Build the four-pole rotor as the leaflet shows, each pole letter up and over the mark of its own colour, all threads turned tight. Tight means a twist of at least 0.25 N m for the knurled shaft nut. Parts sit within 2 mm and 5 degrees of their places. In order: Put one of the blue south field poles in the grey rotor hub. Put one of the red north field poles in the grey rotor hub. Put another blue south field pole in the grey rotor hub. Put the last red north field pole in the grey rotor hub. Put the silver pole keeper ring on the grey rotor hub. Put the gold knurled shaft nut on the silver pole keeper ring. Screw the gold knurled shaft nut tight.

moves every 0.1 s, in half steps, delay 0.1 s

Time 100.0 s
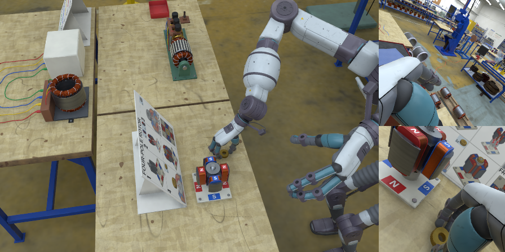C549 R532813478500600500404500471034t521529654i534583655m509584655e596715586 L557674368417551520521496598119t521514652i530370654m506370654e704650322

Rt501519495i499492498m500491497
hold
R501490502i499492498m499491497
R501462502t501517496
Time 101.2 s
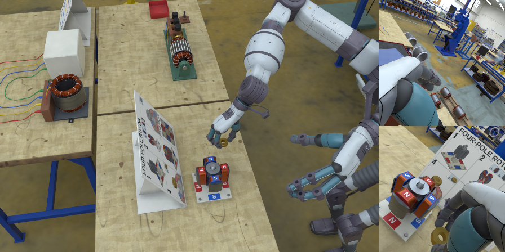C549 R528780466500600501409500459031t522531653i534582655m508583654e598698582 L557674368417552520521497598119t521514652i530370654m506370654e704650322

R464446402500470500500e462482425
R464448408500472500500e465486428
R470462419500474500500e469496435
R473484431500478500500e471508445
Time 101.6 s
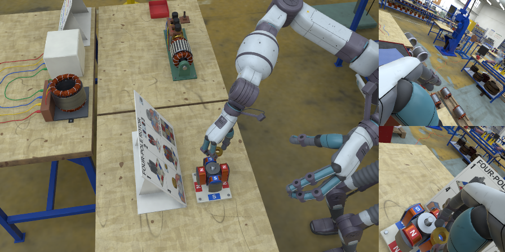C549 R521769447501600502419502441031t522531653i534582655m508583654e590693567 L557674368417552520521496598119t521514652i530370654m506370654e704650322

R482512449498484501500e477516462
R489528472498492501500
R496530491
hold
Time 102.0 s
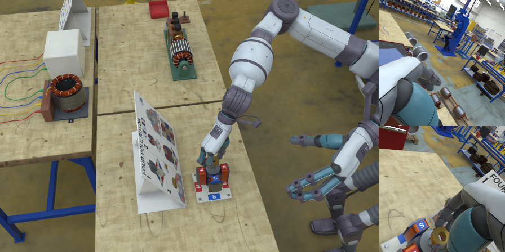C549 R517771438501600502425502433031t522531653i534582655m508583654e585696558 L557674368417552520521496598119t521514652i530370654m506370654e704650322

hold
hold
hold
R499506498498498501500
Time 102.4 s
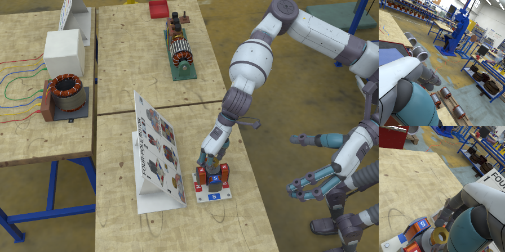C549 R518772438501600502425502434031t522531653i534582655m508583654e585697558 L557674368417551520522496598119t521514652i530370654m506370654e704650322

R501510497
R502510499498500501500
R500504500
R500504500
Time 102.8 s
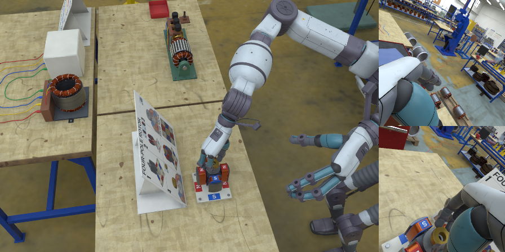C549 R518774438500600501426501433031t522531653i534582655m508583654e585698558 L557674368417552520522496598119t521514652i530370654m506370654e704650322

R500506500
R500508500
R500508500
R500508500
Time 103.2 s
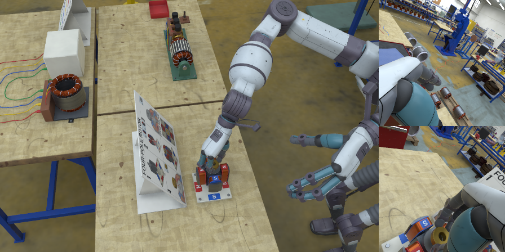C549 R518775438500600501426501433031t522531653i534582655m508583654e585699558 L557674368417552520521496598119t521514652i530370654m506370654e704650322

R500508500
hold
hold
hold
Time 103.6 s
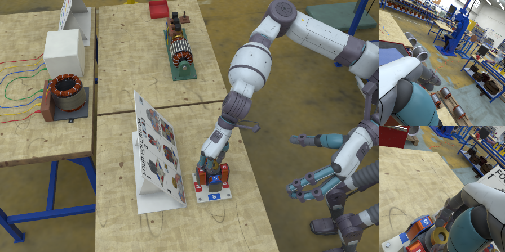C549 R518777438500600501426501433031t522531653i534582655m508583654e584699558 L557674368417552520521496598119t521514652i530370654m506370654e704650322

R502502499
R502506499
R500508500
R500508500t500516497i498491498m501490497
R500504500500506500500
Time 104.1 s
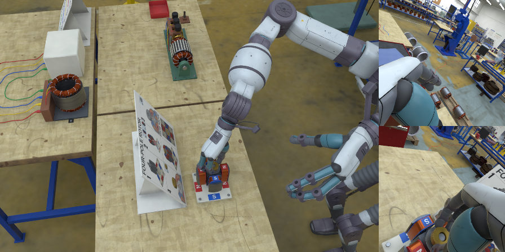C549 R517778438500600501426500433031t522531653i534581654m508583654e584700558 L557674368417552520522496598119t521514652i530370654m506370654e704650322

R500504500500512500500e501488493
R500504500500524500500
R501504502500538500500
R501504502502562499500e490502474
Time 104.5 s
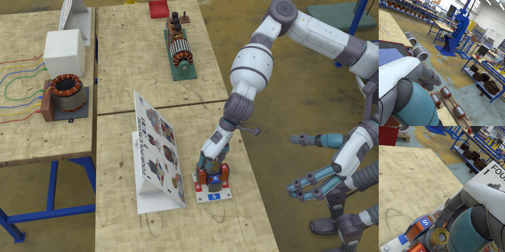C549 R517778438500600500418500442031t520531654i534580654m510583654e584698557 L557674368417551520521496598119t521514652i530370654m506370654e704650322

R501504502502580499500
R501504502503592501500
R501504502504596503500e483472410
R501504502504598503500
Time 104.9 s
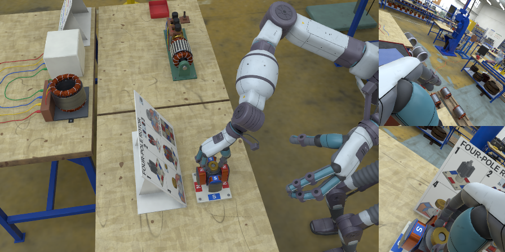C549 R517778438501600499400501493031t521531654i534581655m510584655e582697549 L557674368417552520521496598119t521514652i530370654m506370654e704650322

R501502502504598500500e482486395
R501502502504598500500t502517496e483496392
R503502501504598500500
R503502501504598500500e489508394
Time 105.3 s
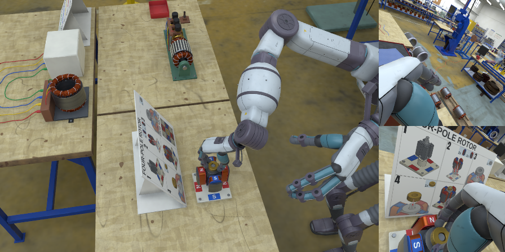C549 R517778438501600499413501549031t521531654i534581655m510583655e579694531 L557674368417552520521496598119t521514652i530370654m506370654e704650322

R503502501504596500500e495504398
R503500501504584500500
R503500501504566500500
R503502501502538499500
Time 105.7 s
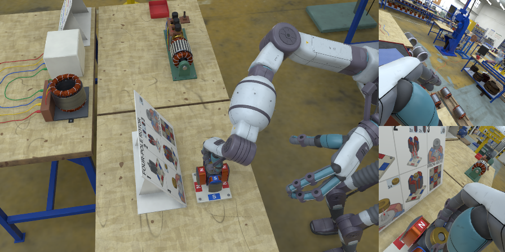C549 R517778438500600499465501594031t522531654i534581655m510583655e577696513 L557674368417552520521496598119t521514652i530370654m506370654e704650323

R504500500502516499500
R504500500
hold
hold
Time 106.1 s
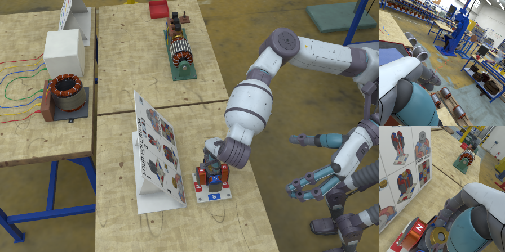C549 R517778438500600500476500597031t523531654i534581655m510583655e576698509 L557674368417552520521496598119t521514652i530370654m506370654e704650322

Rt499509498i499495499m499495498
R503502501500496500500t500501500i500499500m500499500
R503502501500482500500t500499500i500501500m500501500e503488510
R503502501500464500500
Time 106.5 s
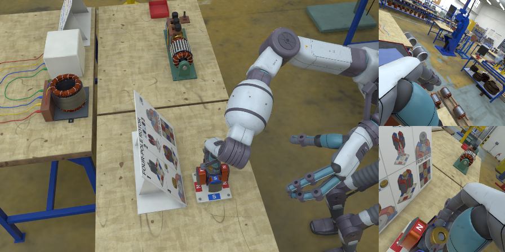C549 R517778438500600500475500597033t523530654i534582655m509584655e576698509 L557674368417552520522496598119t521514652i530370654m506370654e704650322

R502502499499432498500t500499500i500501500m500501500e507472552
R500502500499404498500t500499500m500501500
R501500502499388498500t500496500i500504500m500504500e514474607
R503500501497384499500t499494499i499508499m500507499e517484616
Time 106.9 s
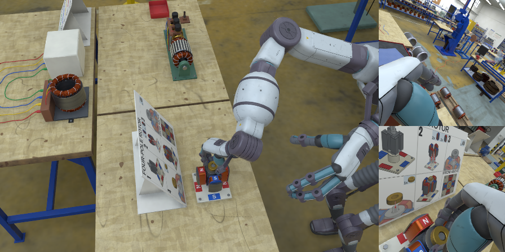C549 R517779438501600501431500572036t523529654i534585655m509586655e578694518 L557674368417551520522496598119t521514652i530370654m506370654e704650322

R503498501496384497500t499497499i499506499m500505499
R502498499495384498500m500502500e519514626
R500500500495392498500t499501500i500499500m500499500
R499500503495398498500i500499500e521516594
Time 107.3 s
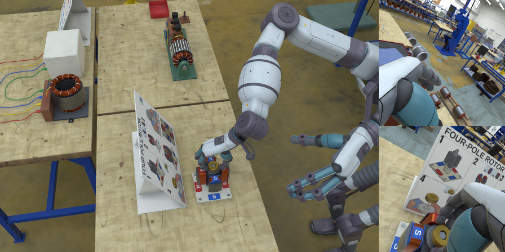C549 R518779438501600502400501501046t522525653i533591654m509591654e581693540 L557674368417551520522496598119t521514652i530370654m506370654e704650322

R499500503495408498500e519516575
R498498501496418500500
R500498500495428498500
R498500501495430498500e501544539
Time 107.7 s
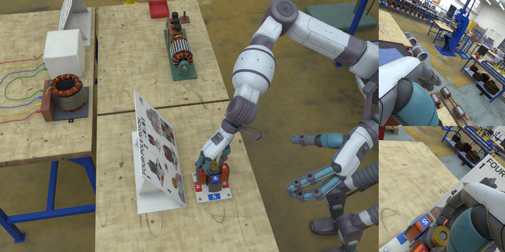C549 R518778438500600502418501443045t522525653i533590654m509590654e584696554 L557674368417551520522496598119t521514652i530370654m506370654e704650322

R497500499496432497500e494562529
R497500499496434497500e488586521
R499502498496434497500 Le500500500
R498500501496430497500e482588495
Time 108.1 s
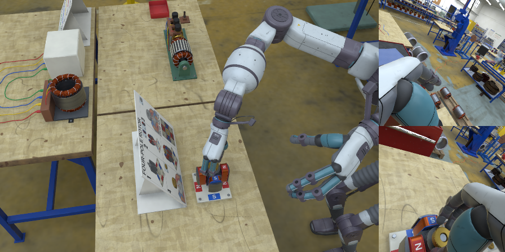C549 R518779438500600501452501412044t522525653i533590654m509590654e583708560 L557674368417552520522496598119t521514652i530370654m506370654e704650322

R497492499497426499500
R501506502500422496500
R497498499499416498500e471552436
R496500497501406497500
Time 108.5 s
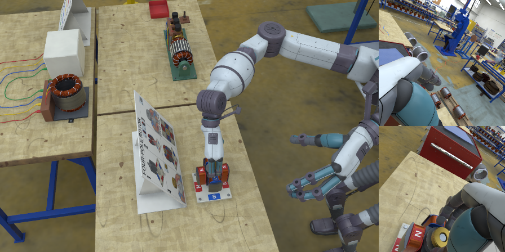C549 R518778438500600500502500400044t522525653i533590654m509590654e579724557 L557674368417552520521496598119t521514652i530370654m506370654e704651322

R499500498501398497500e466528390
R499500498500390496500
R499498498501398497500e477502371
R501500497503418496500
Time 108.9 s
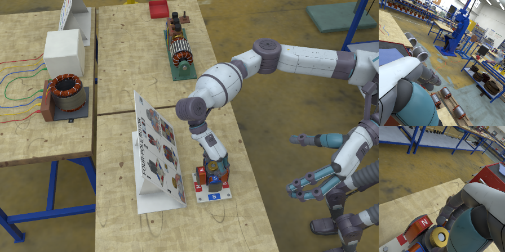C549 R517779438500600499566499425044t522525653i533590654m509590654e573731538 L557674368417552520521496598119t521514652i530370654m506370654e704650323

R501496497504448498500
R502500499504476498500
hold
hold
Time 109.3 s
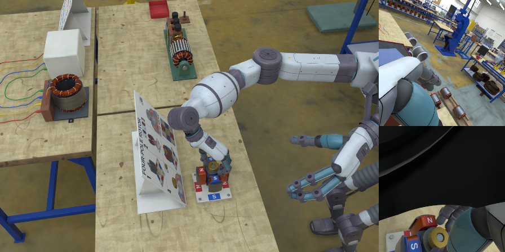C549 R518778438501600499586499450045t521525653i533590654m509590654e571731523 L557674368417552520521496598119t521514652i530370654m506370654e704650322

hold
Rt500501500i500499500m500499500
Rt500505500i500496500m500495500
Rt500508500i500492500m500492500
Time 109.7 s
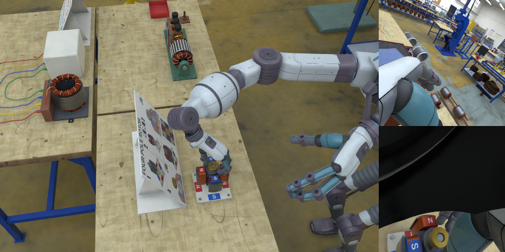C549 R518778438501600500586500449044t522526653i533590654m509590654e571730523 L557674368417552520521496598119t521514652i530370654m506370654e704650322

R500500500500504500500t500499500i500490500m500490500
R500500500500518500500t500502499i500502500m500501500
R502502499500538500500t500508498i500502499m499502499e504500549
R501502502501566502500t501515497i499499499m499499498
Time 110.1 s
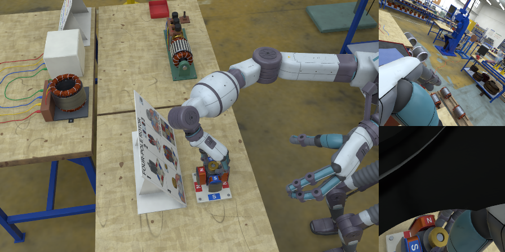C549 R517778438501600501582500443036t521527653i533584654m509583654e571730524 L557674368417552520522496598119t521514652i530370654m506370654e704650322

R503500501501590502500t502517497i499495499m500495498e517494614
R505498502498604501500t503516497m500496499
R506500499496606502500t503516497i500493499m500495499e533474622
R506500499496600502500t504516497
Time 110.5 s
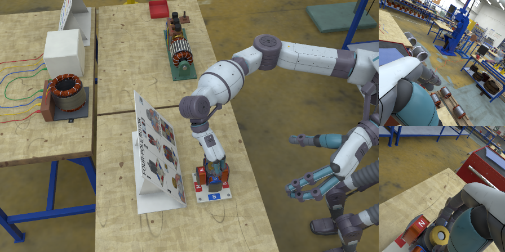C549 R517779438501600502534502406031t518532652i533584654m509582653e574729543 L556674368417552520522496598119t521514652i530370654m506370654e704651322

R505500497496590502500i499492499m500494499
R507500497496582502500i499493498e526444558 Le500500500
R507500497497576504500e524434540
R505500497499572503500e521424521
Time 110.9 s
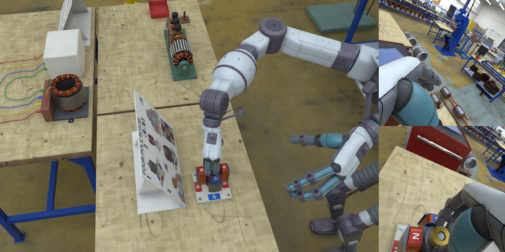C549 R517778438501600501473501404031t518531653i534583654m509582654e580720558 L557674368417552520522496598119t521514652i530370654m506370654e704650322

R505502497498570501500 Le501498502
R505502497500568500500t506517497e513432494
R505500496501568502500e506456488
R505502496501570502500
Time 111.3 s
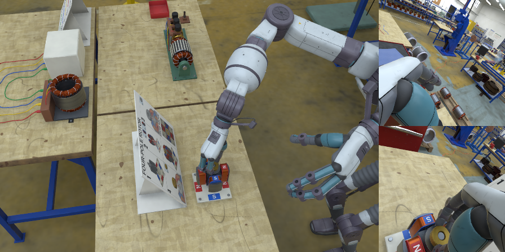C549 R517778438501600500432501427031t518532653i534584654m509582654e583705560 L557673368417551520522496598119t521514652i530370654m506370654e704650323

R505502496501576502500
R504502494502580504500
R502500495504590503500e486466431
R502500495504598503500e483466410
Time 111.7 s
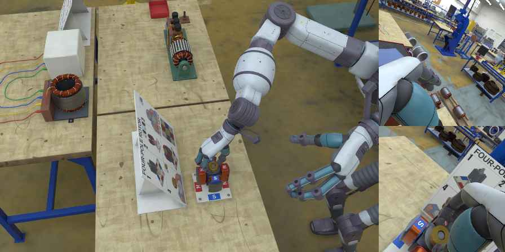C549 R517779439501600500404501471030t519533653i534584654m509582654e583700554 L557674368417552520521497598119t521514652i530370654m506370654e704650323

R500500496504606503500e482470393
R499500494504608503500e481480383
R497500495504608503500
R497500495505608502500e483508382
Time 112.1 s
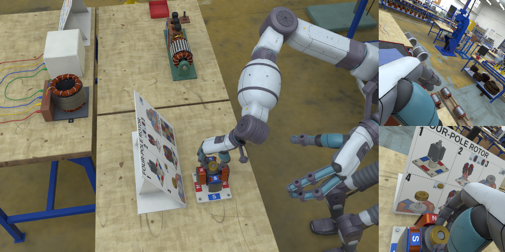C549 R518779438501600499409501542031t520532653i534584654m509582654e579695536 L557674368417552520521496598119t521514652i530370654m506370654e704650323

R498500496505596502500
R496498497504576500500e492512419
R496498497504548500500t506515496m500493497
R497498499503522501500
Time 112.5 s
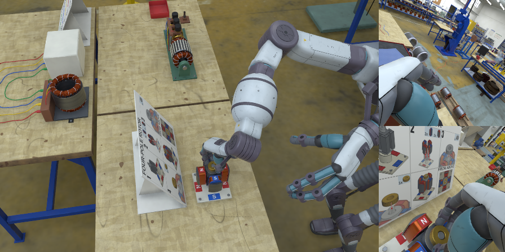C549 R518779438501600499449501586031t519532653i534584654m509583654e576698518 L557674368417552520521496598119t521514652i530370654m506370654e704650323

R497498499503506501500
hold
hold
Rt503511498i499494499m500495498
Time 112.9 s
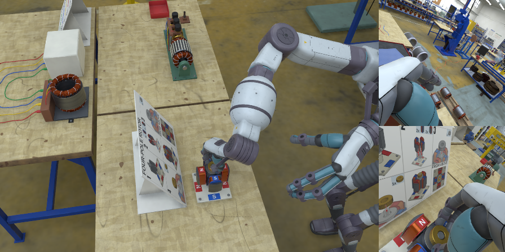C549 R518779438501600500453500588031t520532653i534584654m509582654e576698515 L557674368417551520521496598119t521514652i530370654m506370654e704650323

R496498500500496500500t501503500i500498500m500499500
R496498500500484500500t500499500i500501500m500501500
R497500499500466500500
R499500498500436500500t501500500i500502500m500501500e507484556
R500500500499410498500m500501500e512480585
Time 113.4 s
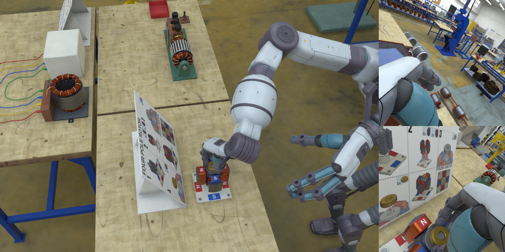C549 R517779438501600500444500583034t520530653i534585654m509584654e576697517 L557674368417551520522496598119t521514652i530370654m506370654e704650322

R501500502497394499500t500497500i500504500m500503500e516486606
R504502503497392499500t499496499m500504499
R503500501496392500500i500501500e519512617
R502502499496392497500t500498500i500501500m500502500
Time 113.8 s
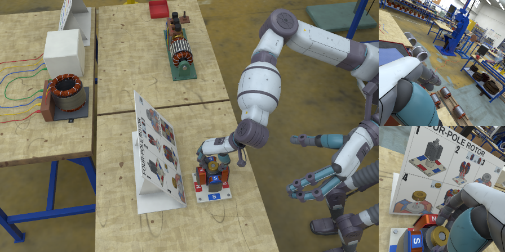C549 R517779438501600502405500530040t521528653i534589654m509587654e579695535 L557674368417551520522496598119t521514652i530370654m506370654e704650322

R500500500496400497500e519526595
R501502502495408498500m500501501e519518575
R500500500495416498500t501500500
R498498501495424498500e508528545
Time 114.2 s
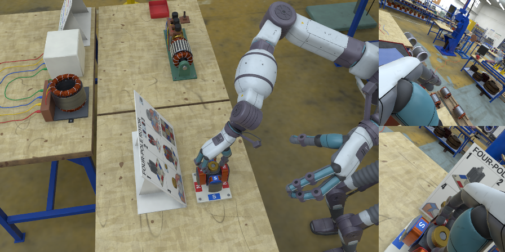C549 R518779438500600502408501462044t520525653i534590654m509590654e583699553 L557674368417552520522496598119t521514652i530370654m506370654e704650322

R498502501496430497500
R498500501496432497500
R499500498496434497500e490582520
R499500498496434497500 Le499500498
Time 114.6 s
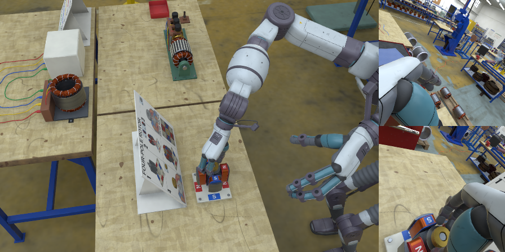C549 R518779438500600502438501422044t521526653i534590654m509590655e583705560 L557674368417551520522496598119t521514652i530370654m506370654e704650322

R500502500498432496500e484586494
R497496499498426496500
R502508499500422496500
R499504498498416496500
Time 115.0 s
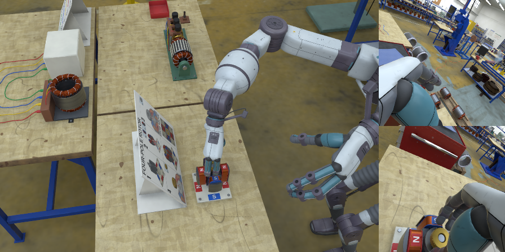C549 R518778438499600501480501402044t521525653i534590654m509590655e580721559 L557673368417551520521497598119t521514652i530370654m506370654e704649322

R499500498500408496500e471540416
R499500498500400496500
R501498497501394497500e467512373
R500496496501398497500
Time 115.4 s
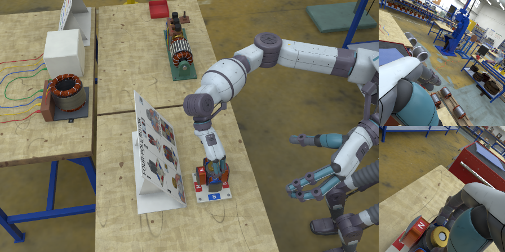C549 R517779438500600500533500406044t521525653i534590654m509590655e575731545 L557674368417552520521496598119t521514652i530370654m506370654e704650322

R501496497503418496500
R501498497503444496500e491492418
R502500499504470498500
hold
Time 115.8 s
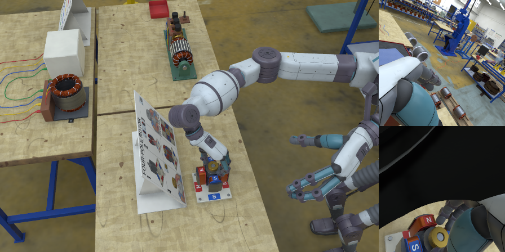C549 R517779438500600499584499446044t521525653i534590654m509590655e571732525 L557674367417552520521496598119t521514652i530370654m506370654e704650322

hold
hold
Rm500499500
Rt500504500i500496500m500495500
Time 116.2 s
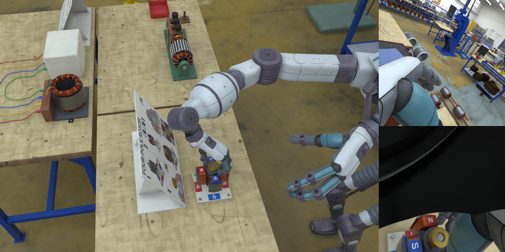C549 R518779438501600500587500450044t521525653i534590654m509590655e571731522 L557674368417552520521496598119t521514652i530370654m506370654e704650322

R500500500500502500500t500508500i500493500m500492500
R501500502500506500500t500510500i500490500
R501500502500520500500t500498500i500496500m500495500
R502500499500536500500t501501500i500501500m501500500
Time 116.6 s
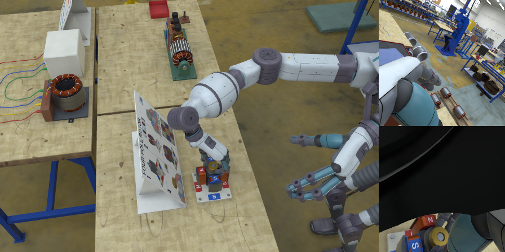C549 R517779438501600500585500447033t520529654i534583655m509582655e571731523 L557674368417552520522496598119t521514652i530370654m506370654e704650322

R502502499501566502500t502508498i499499499m500498499e509502582
R501502502501590502500t502516497i499495499m500495498
R504500503498606501500t503520495i499492498m499493497e528488631
R505500502496606502500t503518496
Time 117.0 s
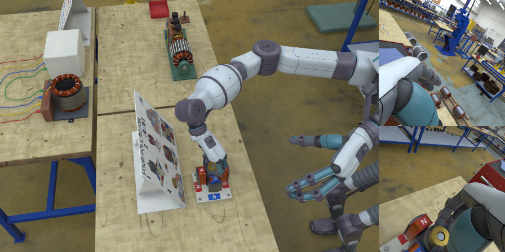C549 R517779438500600502551502414032t519530653i534582654m509581654e573731537 L557674368417552520522496598119t521514652i530370654m506370654e704651322

R507500501496598502500i499492498m500492497e531464601
R506500499496590502500
R506500499496582502500t506517497
R508500498496576502500m500493498e523438542
